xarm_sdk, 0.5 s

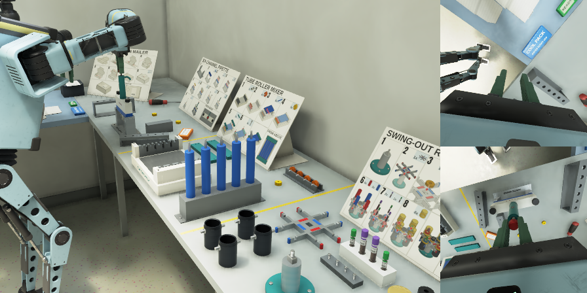R 485 -83 1086, 0 0 -100, 36 93 0, 18. L 418 267 993, -1 1 -100, 100 1 -1, 30. Base. Camera -666 -1689 1508, 69 61 -38, 66 -75 0
right.set_servo_cartesian([485.0, -82.9, 1086.0, 179.8, 0.0, 158.8])
right.set_gripper_position(143)
left.set_servo_cartesian([418.4, 266.9, 993.3, -179.3, -0.4, 90.8])
left.set_gripper_position(234)
base.move(0.0, 0.0, 0.0)

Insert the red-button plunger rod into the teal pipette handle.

right.set_servo_cartesian([485.0, -82.7, 1086.2, 180.1, 0.4, 158.8])
right.set_gripper_position(274)
left.set_servo_cartesian([418.3, 266.9, 993.2, -179.3, -0.4, 90.8])
base.move(0.1, -0.2, 0.0)
